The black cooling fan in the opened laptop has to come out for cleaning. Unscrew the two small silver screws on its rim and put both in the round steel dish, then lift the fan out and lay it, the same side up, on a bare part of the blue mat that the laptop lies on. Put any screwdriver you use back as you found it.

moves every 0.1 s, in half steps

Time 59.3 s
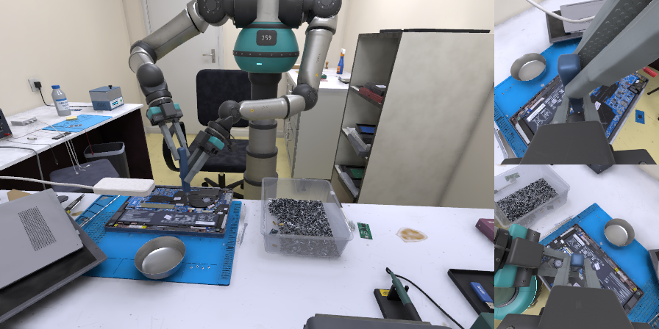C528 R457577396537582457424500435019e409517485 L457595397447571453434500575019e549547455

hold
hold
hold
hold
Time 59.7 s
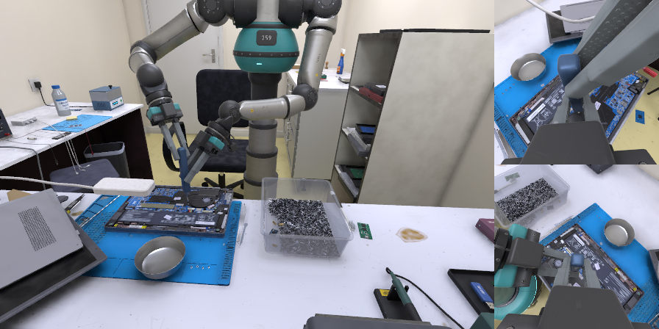C528 R457577397537582457424500435019e409517485 L457595397447571453434500575019e549547455

hold
hold
hold
hold
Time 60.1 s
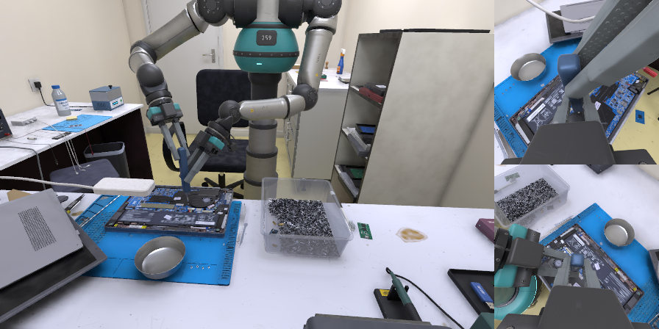C528 R457577396537582457424500435019e409517485 L457595397447571453434500575019e549547455

hold
hold
hold
hold
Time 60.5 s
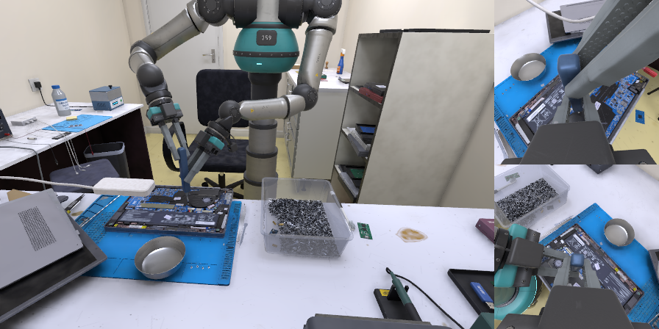C528 R457577397537582457424500435019e409517485 L457595397447571453434500575019e549547455

hold
hold
hold
hold
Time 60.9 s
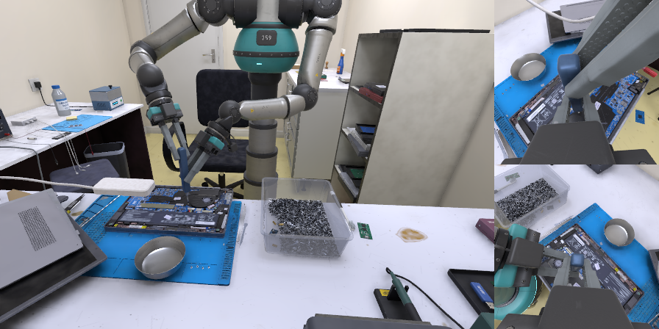C528 R457577397537582457424500435019e409517485 L457595397447571453434500575019e549547455

hold
hold
hold
hold
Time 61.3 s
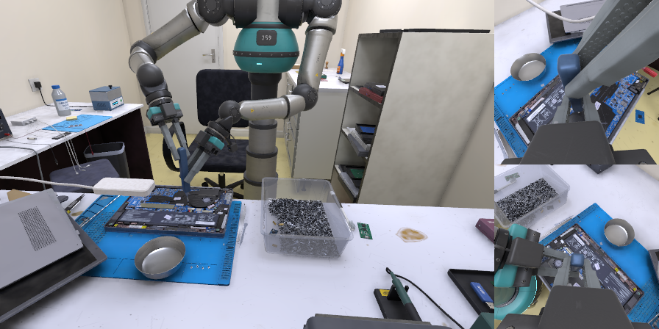C528 R457577397537582457424500435019e409517485 L457595397447571453434500575019e549547455

hold
hold
hold
hold
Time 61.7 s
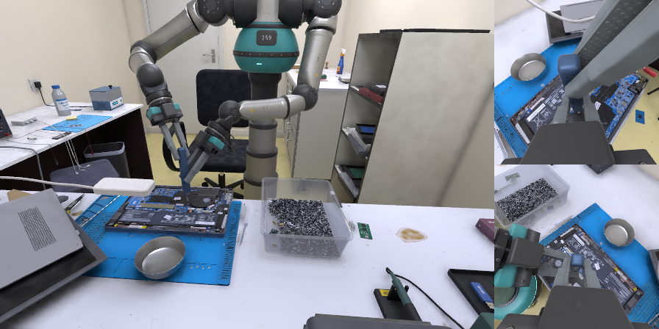C528 R457577397537582457424500435019e409517485 L457595397447571453434500575019e549547455

hold
hold
hold
hold
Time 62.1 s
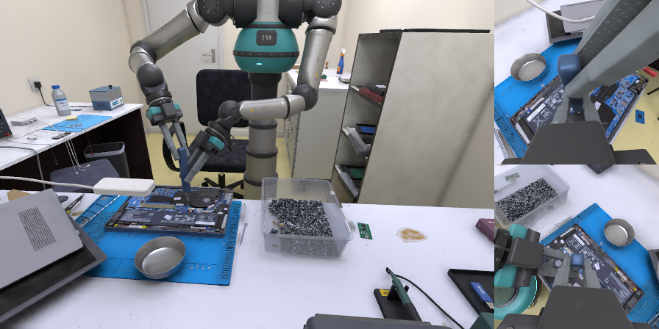C528 R457577397537582457424500435019e409517485 L457595397447571453434500575019e549547455

hold
hold
hold
hold
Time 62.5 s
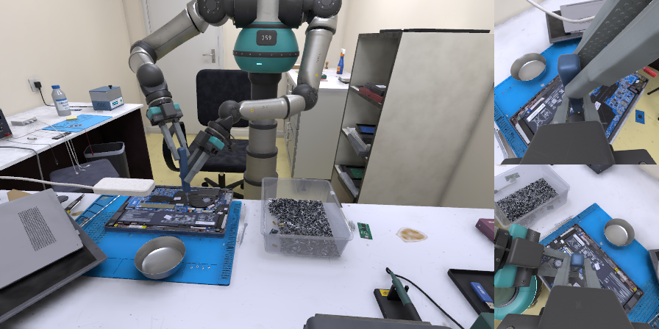C528 R457577397537582457424500435019e409517485 L457595397447571453434500575019e549547455

hold
hold
R500500500 L500502500
R500502500
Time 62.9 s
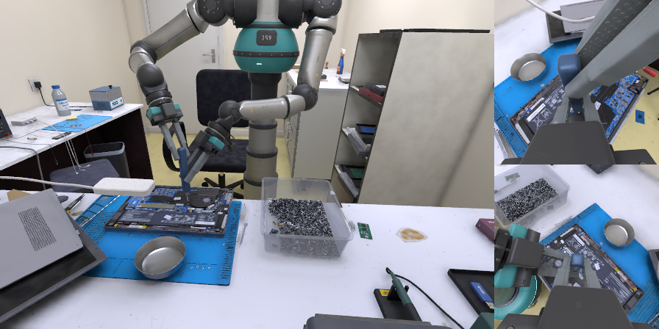C528 R457577396537582457424500435019e409517485 L457595397447571453434500575019e549547455

L500504500
R500502500
L502502500
hold
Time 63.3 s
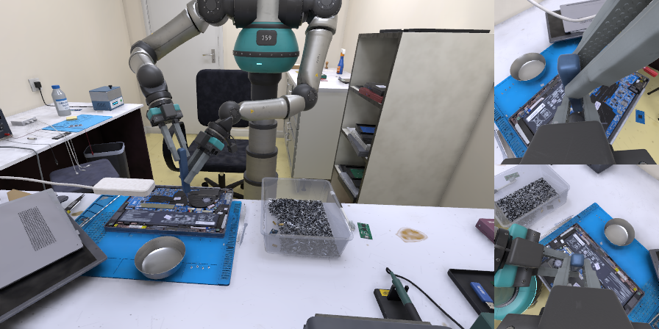C528 R457577397537582457424500435019e410517485 L457596397447571453434500575019e549547455

hold
R500500500
hold
L500500500
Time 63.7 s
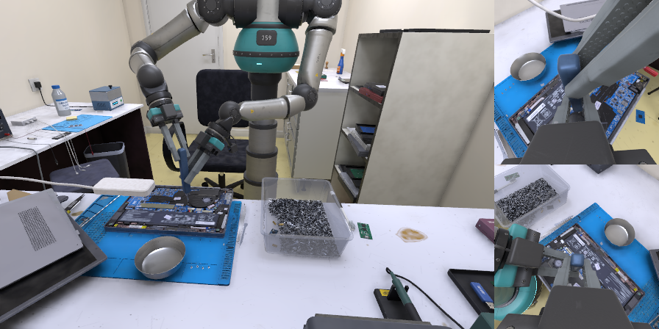C528 R457577396537582457424500435019e410517485 L457596397447571453434500575019e549547455

hold
hold
hold
hold
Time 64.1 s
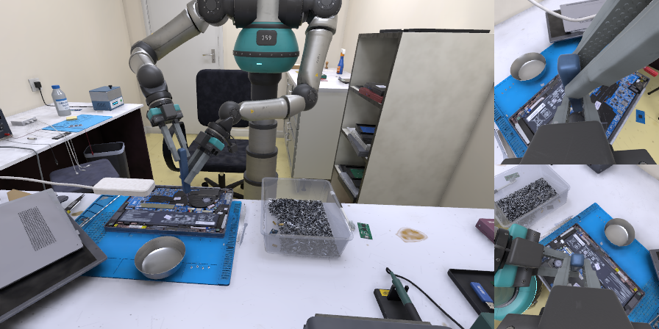C528 R457577396537582457424500435019e410517485 L457596397447571453434500575019e549547455

hold
hold
hold
hold
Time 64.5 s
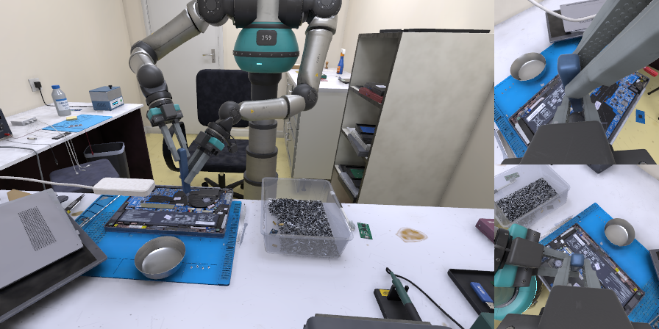C528 R457577396537582457424500435019e410517485 L457596397447571453434500575019e549547455

hold
hold
hold
hold
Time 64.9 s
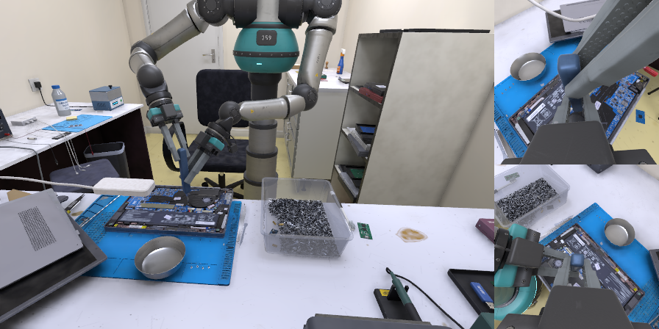C528 R457577396537582457424500435019e410517485 L457596397447571453434500575019e549547455

hold
hold
hold
hold
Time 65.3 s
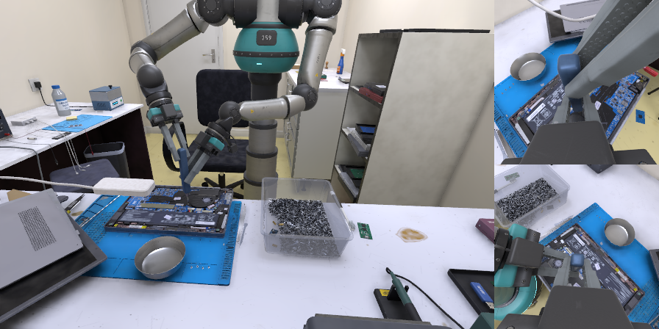C528 R457577396537582457424500435019e410517485 L457596397447571453434500575019e549547455

hold
hold
hold
hold
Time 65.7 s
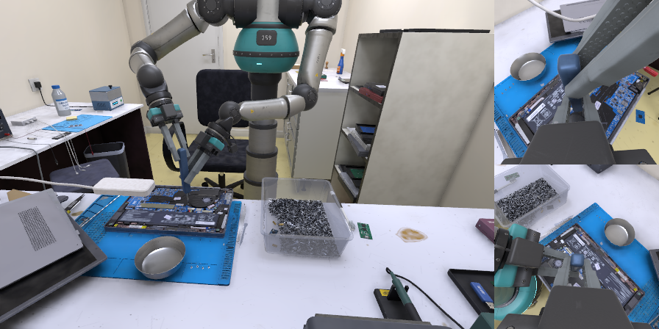C528 R457577396537582457424500435019e410517485 L457596397447571453434500575019e549547455

hold
hold
hold
hold
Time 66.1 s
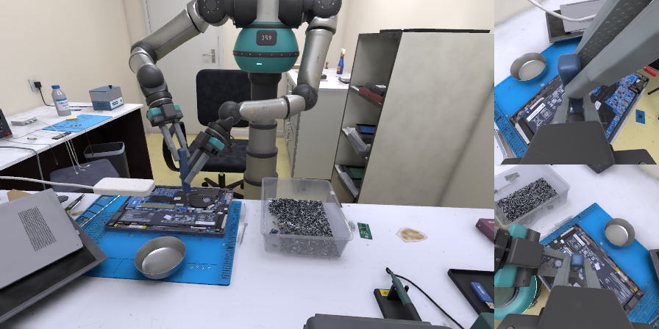C528 R457577396537582457424500435019e410517485 L457596397447571453434500575019e549547455

hold
hold
hold
hold
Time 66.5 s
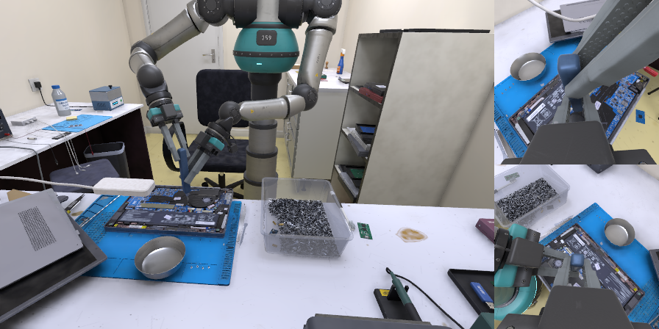C528 R457577396537582457424500435019e410517485 L457596397447571453434500575019e549547455

hold
hold
hold
hold
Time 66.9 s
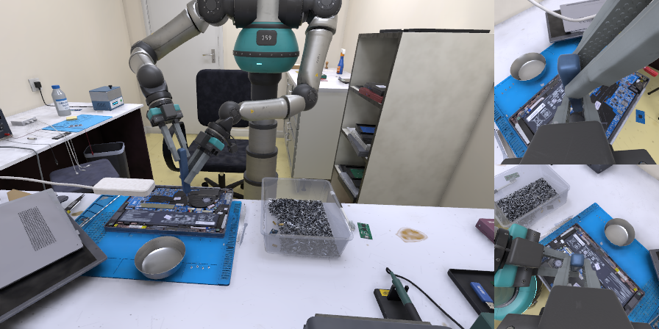C528 R457577396537582457424500435019e410517485 L457596397447571453434500575019e549547455

hold
hold
R500500500
hold
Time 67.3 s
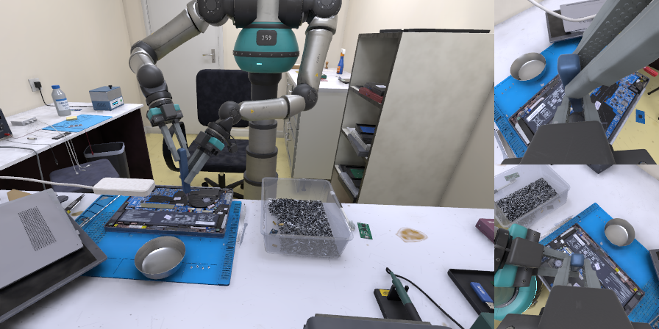C528 R457577396537582457424500435019e410517485 L457596397447571453434500575019e549547455

hold
hold
L500500500
hold
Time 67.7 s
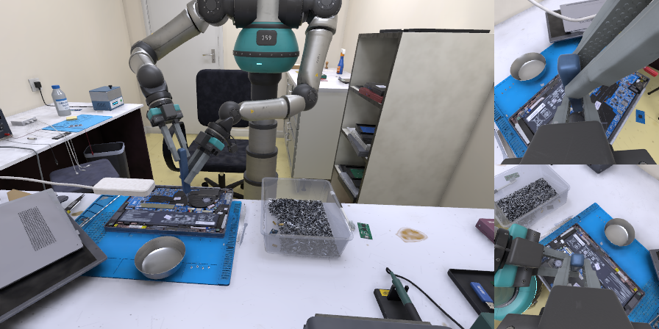C528 R457577396537582457424500435019e410517485 L457596397447571453434500575019e549547455

hold
hold
R500500500
hold
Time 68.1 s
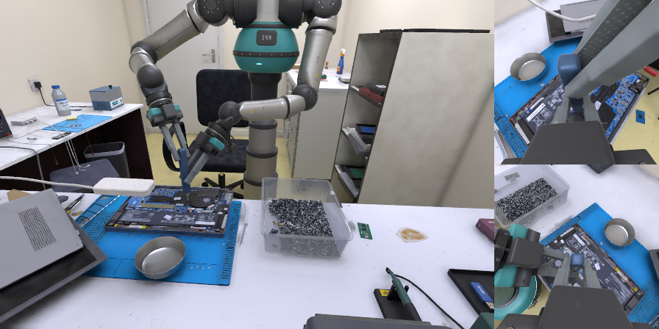C528 R457577396537582457424500435019e410517485 L457596397447571453434500575019e549547455

hold
hold
L500500500
hold
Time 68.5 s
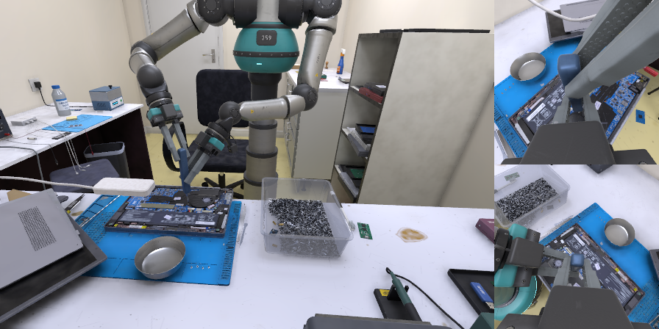C528 R457577396537582457424500435019e410517485 L457596397447571453434500575019e549547455

hold
hold
hold
hold
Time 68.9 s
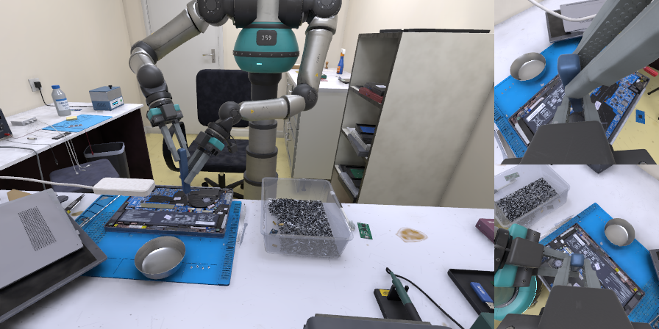C528 R457577396537582457424500435019e410518485 L457596397447571453434500575019e549547455

hold
hold
hold
hold
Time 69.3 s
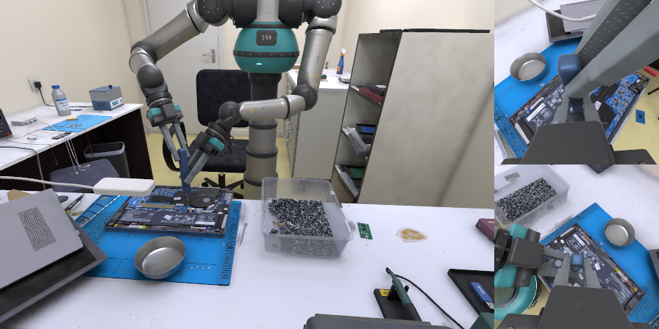C528 R457577396537582457424500435019e410518485 L457596397447571453434500575019e549547455

hold
hold
hold
hold
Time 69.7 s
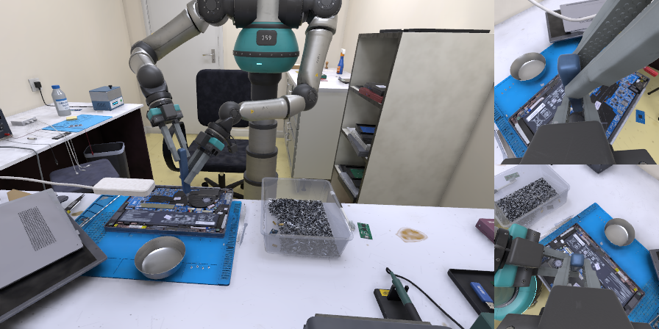C528 R457577396537582457424500435019e410518485 L457596397447571453434500575019e549547455

hold
hold
hold
hold
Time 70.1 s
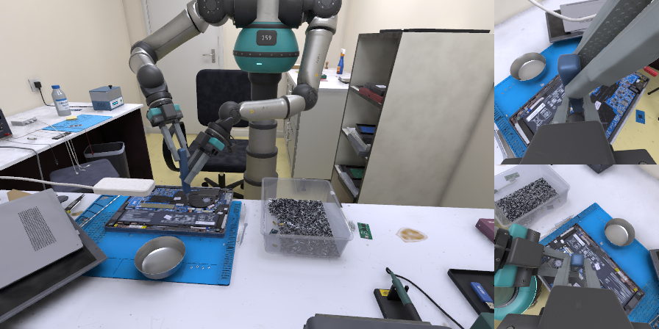C528 R457577396537582457424500435019e410518485 L457596397447571453434500575019e549547455

hold
hold
hold
hold
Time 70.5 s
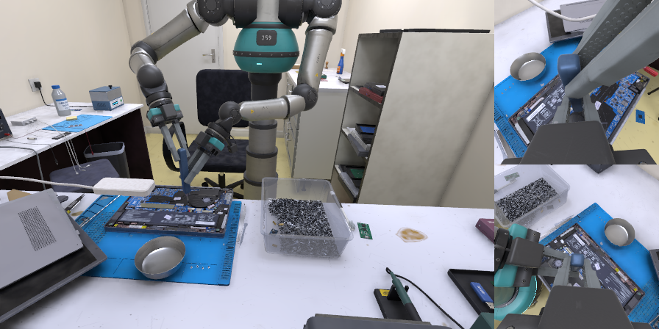C528 R457577396537582457424500435019e410518485 L457596397447571453434500575019e549547455

hold
hold
hold
hold
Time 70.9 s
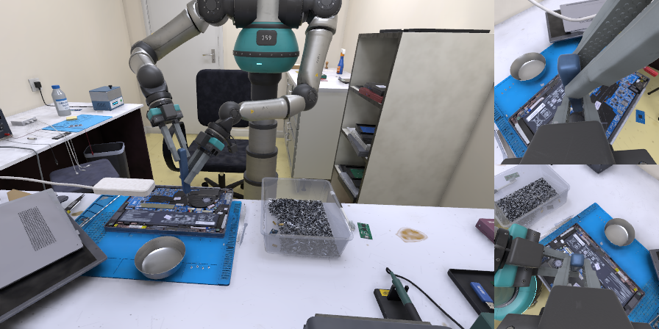C528 R457577396537582457424500435019e410518485 L457596397447571453434500575019e549547455

R500502500 L500502500
hold
hold
hold
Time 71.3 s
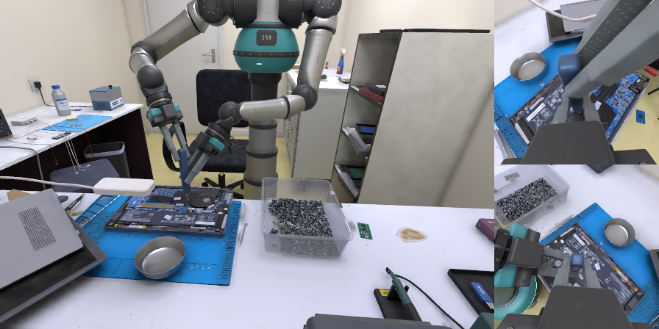C528 R457578396537582457424500435019e410518485 L457596397447571453434500575019e549547455

hold
hold
hold
hold
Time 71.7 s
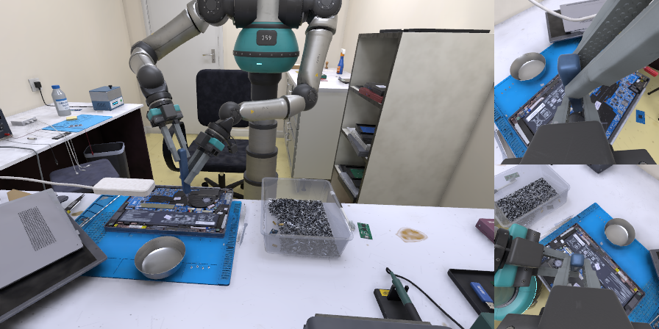C528 R457578396537582457424500435019e410518485 L457596397447571453434500575019e549547455

hold
hold
hold
hold
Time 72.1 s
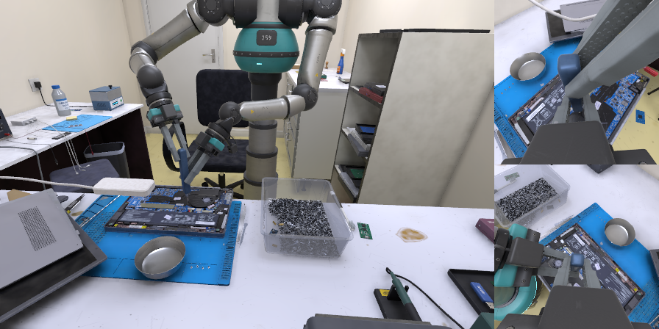C528 R457578396537582457424500435019e410518485 L457596397447571453434500575019e549547455

hold
hold
hold
hold
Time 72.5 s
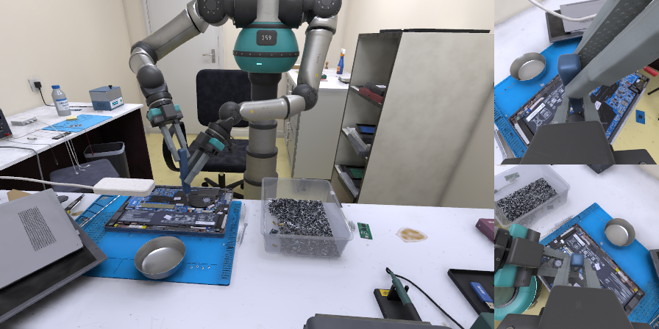C528 R457578396537582457424500435019e410518485 L457596397446570453434500575019e549547455

hold
hold
hold
hold
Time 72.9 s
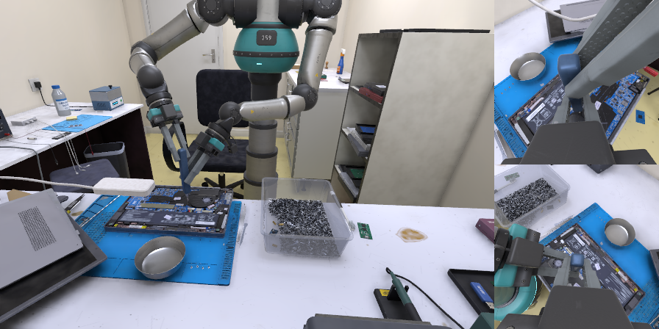C528 R457578396537582457424500435019e410518485 L457596397446570453434500575019e549547455

hold
hold
hold
hold
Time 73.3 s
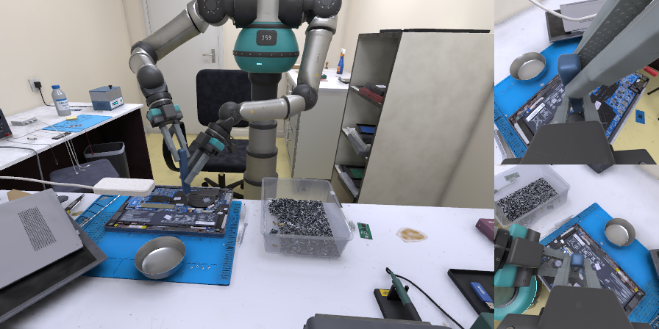C528 R457578396537582457424500435019e410518485 L457596397447571454434500575019e549547455

hold
hold
hold
hold
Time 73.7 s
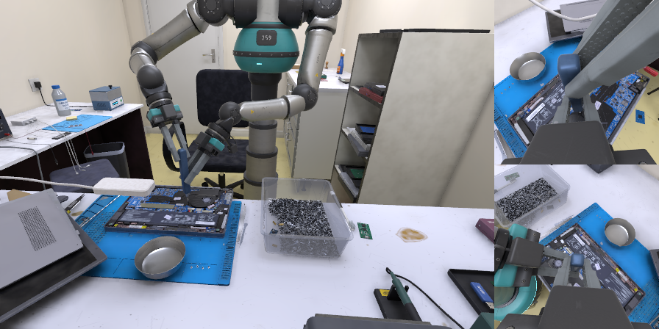C528 R457578396537582457424500435019e410518485 L457596397446571454434500575019e549547455

hold
hold
hold
hold
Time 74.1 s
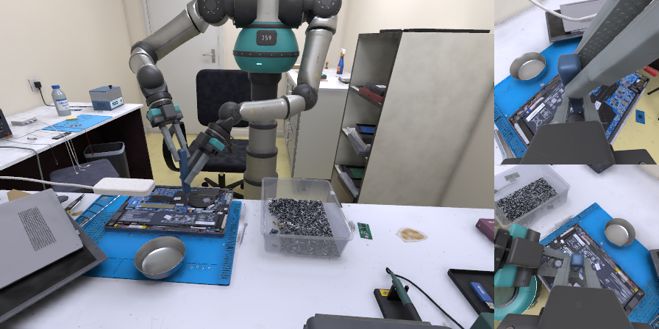C528 R457578396537582457424500435019e410518485 L457596397446571453434500575019e549547455

hold
hold
hold
hold
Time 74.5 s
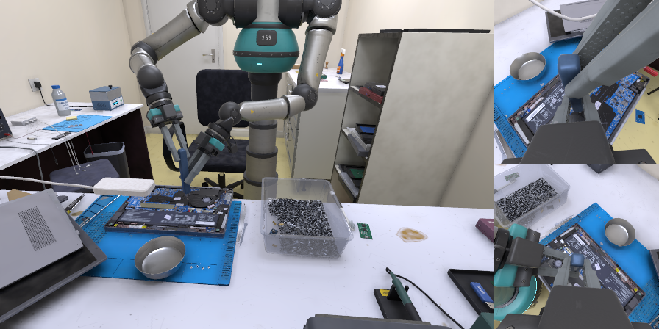C528 R457578396537582457424500435019e410518485 L457596397446571453434500575019e549547455

hold
hold
hold
hold
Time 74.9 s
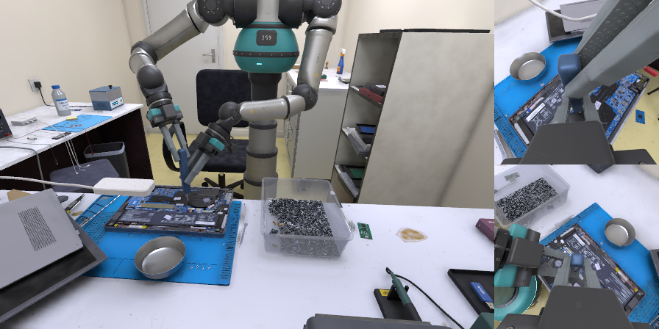C528 R457578396537582457424500435019e410518485 L457596397446571453434500575019e549547455

L500500502
hold
hold
R498500500
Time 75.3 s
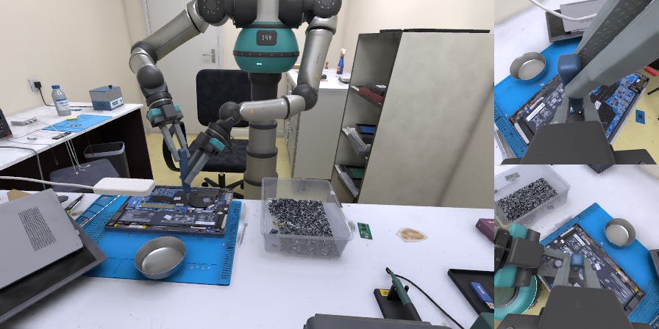C528 R457578397537582457424500435019e410518485 L457596397447571453434500575019e549547455

hold
hold
hold
hold
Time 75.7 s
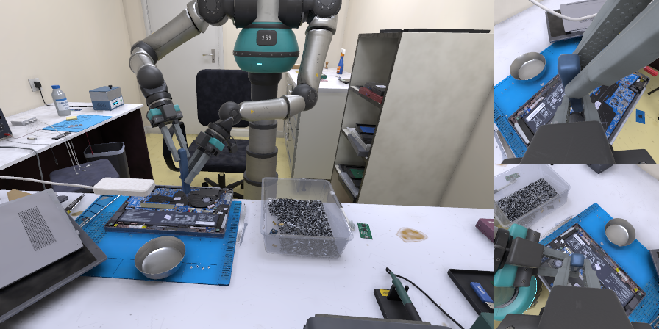C528 R457578397538582457424500435019e410517485 L457596397447571453434500575019e549547455

hold
hold
hold
hold
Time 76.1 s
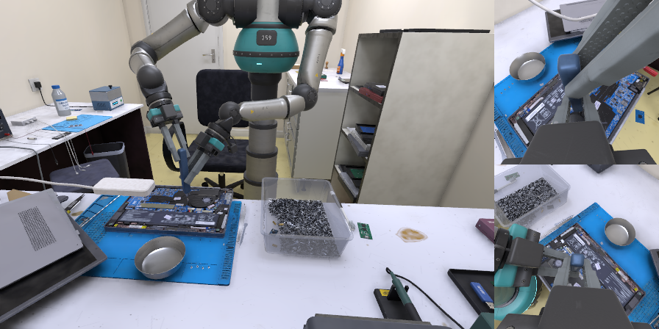C528 R457578397537582457424500435019e410517485 L457596397447571454434500575019e549547455

hold
hold
hold
hold
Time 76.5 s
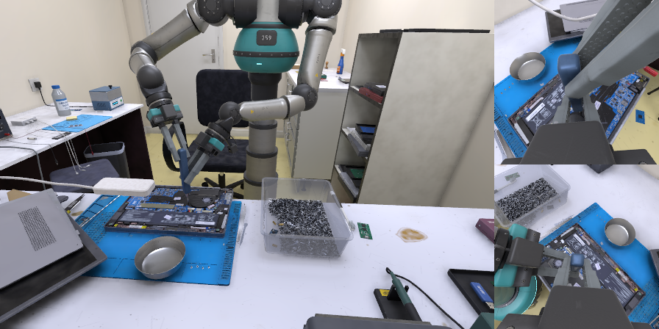C528 R457578397537582457424500435019e410517485 L457596397447571453434500575019e549547455

hold
hold
hold
hold
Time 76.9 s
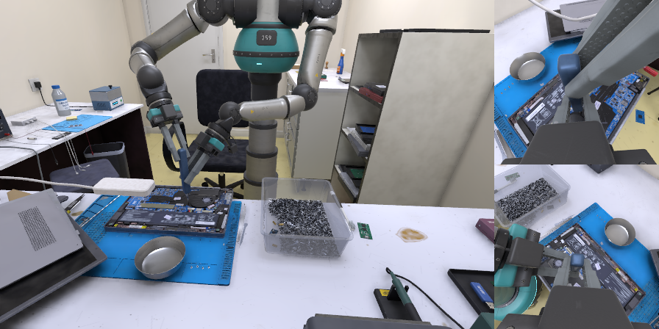C528 R457578397537582457424500435019e410517485 L457596397447571454434500575019e549547455

hold
hold
hold
hold
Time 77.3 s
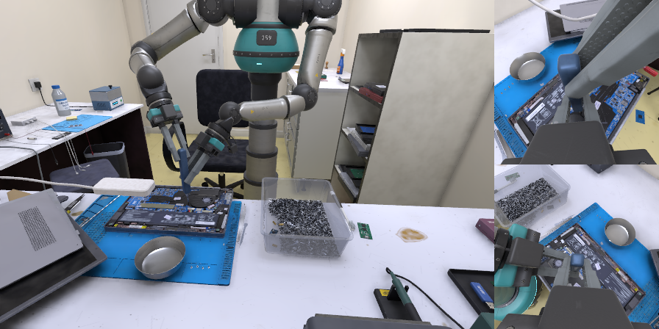C528 R457578397537582457424500435019e410517485 L457596397447571453434500575019e549547455

hold
hold
hold
hold
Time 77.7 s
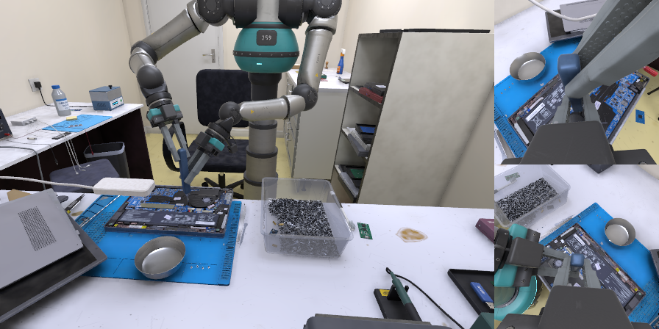C528 R457578397538582457424500435019e410517485 L457596397447571454434500575019e549547455

hold
hold
hold
hold
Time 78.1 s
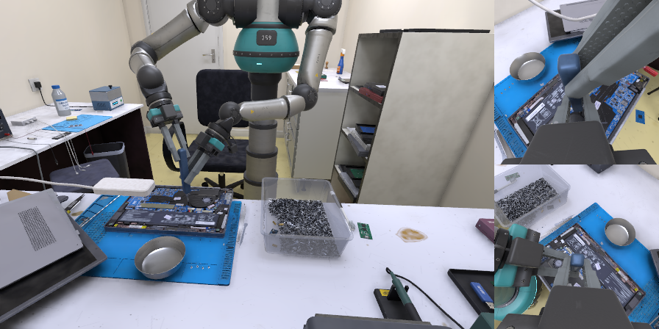C528 R457578397538582457424500435019e410517485 L457596397447571453434500575019e549547455

hold
hold
hold
hold
